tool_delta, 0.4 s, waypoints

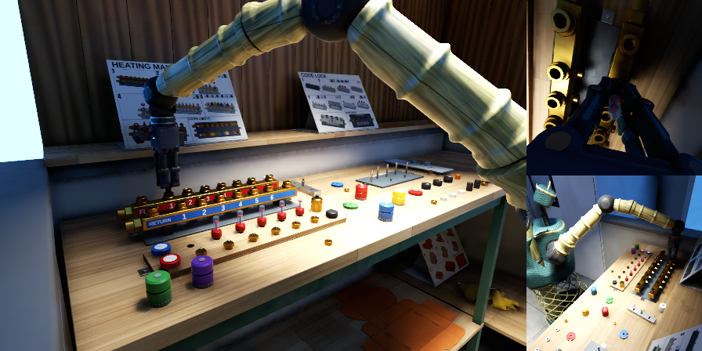R -263 221 824, 1 100 0, -57 1 82, 21. Base. Camera 1218, 0 25 97, 100 0 0

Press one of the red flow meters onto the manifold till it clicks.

R500500521500500500479 B500500500
